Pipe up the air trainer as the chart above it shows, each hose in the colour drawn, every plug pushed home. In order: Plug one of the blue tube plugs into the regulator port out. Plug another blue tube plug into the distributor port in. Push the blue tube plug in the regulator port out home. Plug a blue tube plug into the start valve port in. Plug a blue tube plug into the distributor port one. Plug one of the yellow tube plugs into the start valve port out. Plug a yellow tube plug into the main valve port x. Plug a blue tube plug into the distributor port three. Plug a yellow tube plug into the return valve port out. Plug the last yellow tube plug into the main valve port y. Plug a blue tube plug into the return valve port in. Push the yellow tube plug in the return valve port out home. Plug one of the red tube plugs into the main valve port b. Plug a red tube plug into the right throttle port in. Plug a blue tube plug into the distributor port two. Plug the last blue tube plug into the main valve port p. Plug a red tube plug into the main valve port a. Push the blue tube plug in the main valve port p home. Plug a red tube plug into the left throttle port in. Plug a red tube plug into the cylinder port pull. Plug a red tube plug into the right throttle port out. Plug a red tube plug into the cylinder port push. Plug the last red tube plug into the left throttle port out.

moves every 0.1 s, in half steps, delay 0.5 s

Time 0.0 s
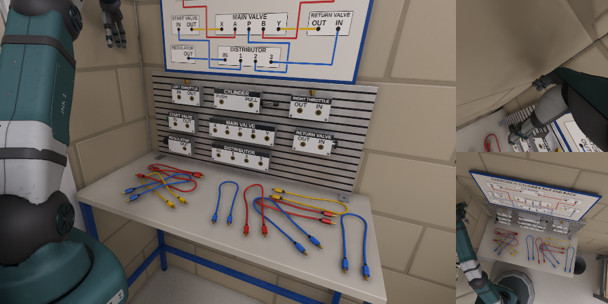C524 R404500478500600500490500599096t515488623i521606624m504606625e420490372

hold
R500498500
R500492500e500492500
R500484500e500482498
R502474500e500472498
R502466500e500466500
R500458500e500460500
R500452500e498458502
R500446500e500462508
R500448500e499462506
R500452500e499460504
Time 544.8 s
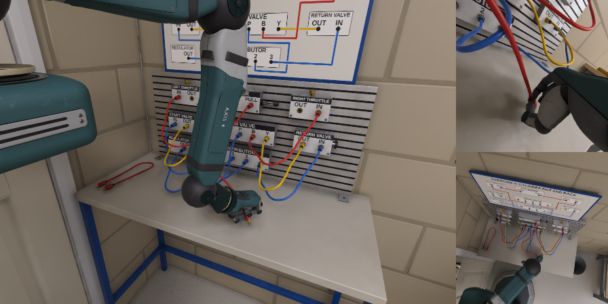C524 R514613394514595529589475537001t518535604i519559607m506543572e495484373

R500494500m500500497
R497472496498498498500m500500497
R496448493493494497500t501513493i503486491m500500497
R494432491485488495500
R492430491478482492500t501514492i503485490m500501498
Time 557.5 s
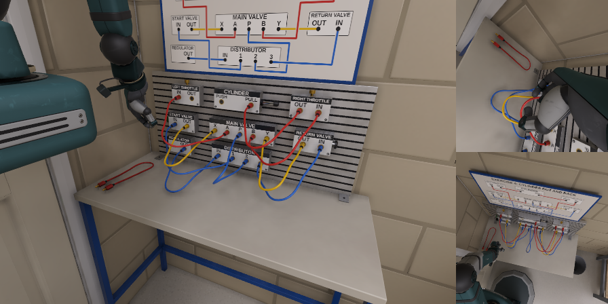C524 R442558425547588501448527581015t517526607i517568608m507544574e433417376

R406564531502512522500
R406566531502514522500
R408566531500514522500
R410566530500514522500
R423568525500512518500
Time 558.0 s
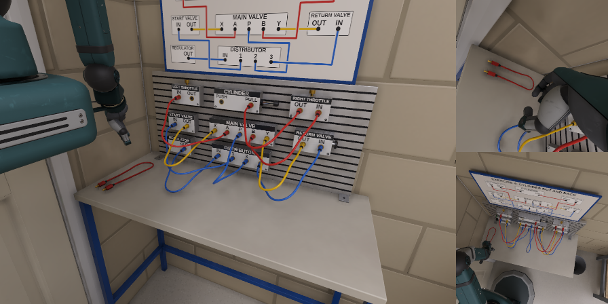C524 R416576433529596500454514588015t517526607i517568608m507544574e419435393

R442572518499510515500
R467576509
R486572503501502504500
R496546501
hold
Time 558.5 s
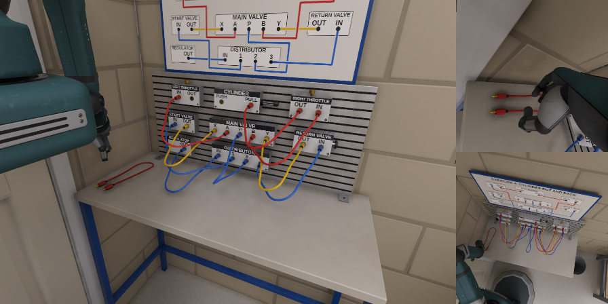C524 R396592440512599497463507593015t517526607i517568608m507544574e409449399

hold
hold
R500520498506494499500
R499540496509490496500
R499544494507490496500
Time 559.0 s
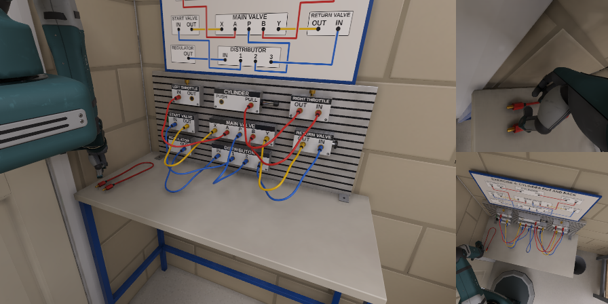C524 R390607442508600496466506594015t517526607i517568608m507544574e403466404

R498534498505494497500
R500524498
R500518498
R500510500
hold
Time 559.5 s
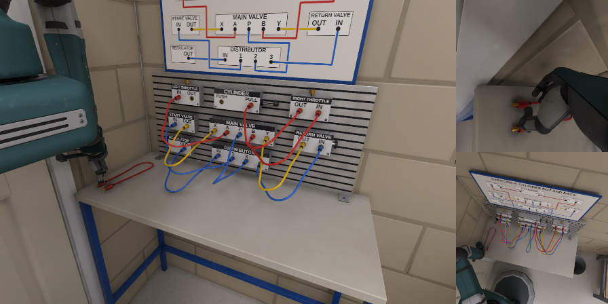C524 R390612442509600501462503592015t517526607i517568608m507544574e403470405

hold
Rt500505500i500495500
hold
hold
hold
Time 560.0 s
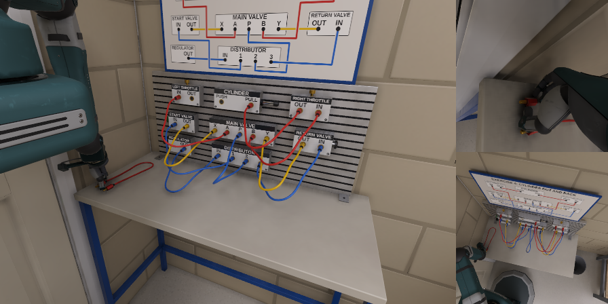C524 R390617442510599503460502592015t517526607i517568608m507544574e402477405

Rt500504497i501493497m500500499
Rt502512493i503486493m500500497
Rt502518490i504482489
R500500500i503486492m500500497
Rt502517492i503484491m500500497
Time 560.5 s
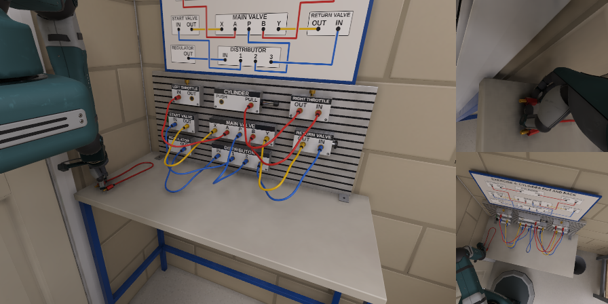C524 R390617442510599503460502592009t517530607i518564608m507544574e402477405

Rm500500497
Rt501516492i504482490m500500497
Ri504482489m500500497
R500502500499504504500
R502502500498516511500i504482488m500500497
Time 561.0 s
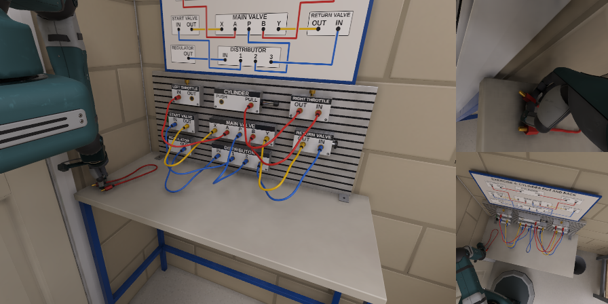C524 R390618442510599503460502592001t519535604i518559606m507544570e402477405

R502504500498526519500
R502504500496532521500
R502504500494532524500m500501498
R504504499496532523500
R504504497496532523500
